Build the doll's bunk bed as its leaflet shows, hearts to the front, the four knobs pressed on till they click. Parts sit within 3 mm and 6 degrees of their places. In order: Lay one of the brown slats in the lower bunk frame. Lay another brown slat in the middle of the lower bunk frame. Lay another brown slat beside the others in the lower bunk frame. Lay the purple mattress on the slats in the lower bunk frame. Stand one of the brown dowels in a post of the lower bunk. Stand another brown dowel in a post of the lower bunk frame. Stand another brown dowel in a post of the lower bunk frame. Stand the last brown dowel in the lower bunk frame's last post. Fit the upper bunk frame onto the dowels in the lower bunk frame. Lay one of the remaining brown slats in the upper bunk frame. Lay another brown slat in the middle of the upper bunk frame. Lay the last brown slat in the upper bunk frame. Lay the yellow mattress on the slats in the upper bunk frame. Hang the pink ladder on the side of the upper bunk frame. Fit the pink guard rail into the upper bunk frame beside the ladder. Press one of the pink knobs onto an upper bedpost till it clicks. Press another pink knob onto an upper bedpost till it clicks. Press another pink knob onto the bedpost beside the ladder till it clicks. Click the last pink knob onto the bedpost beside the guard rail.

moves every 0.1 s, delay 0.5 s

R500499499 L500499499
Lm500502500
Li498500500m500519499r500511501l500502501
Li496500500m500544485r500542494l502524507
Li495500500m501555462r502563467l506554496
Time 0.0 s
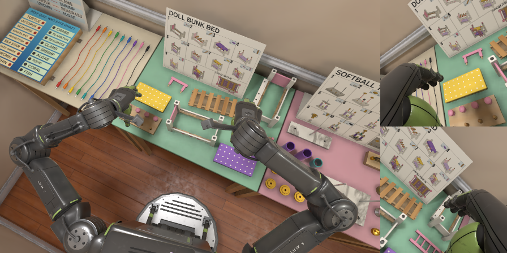C572 R536686313500600500525500597096t515488623i521606624m504606625r487607622l472604602e589666248 L449704333500600500474500403096t515512623i521394624m504394625r487393622l472396602e375688292

Lm502541456r503551448l507561468
Li498500500m502518469l505539455
Lm501504487l501511465
Lm500501494l500499484
Lm500500495r500499495l500499494
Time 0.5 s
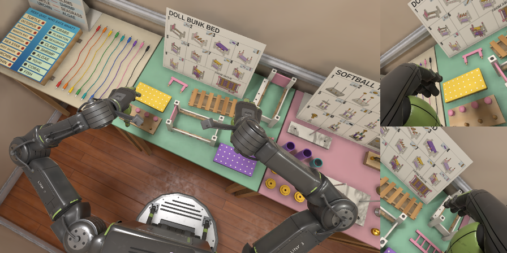C572 R536686313500600500524500597096t515488623i521606624m504606625r487607622l472604602e589666248 L449704333501600500474500403081t515512623i517394624m504439609r488437613l474423609e375688292

Lm500500497 B502499495
B507495483
B513490467
B518486452
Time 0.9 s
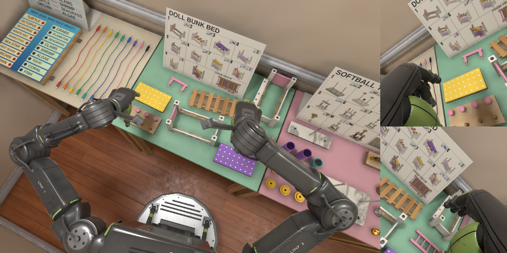C572 R535686313500600500524500597096t515488623i521606624m504606625r487607622l472604602e589666248 L449704333501600500474500403072t515512623i515395624m506456578r490461571l478461563e375688292

B522483441
B524481435
B525481434
B523482437
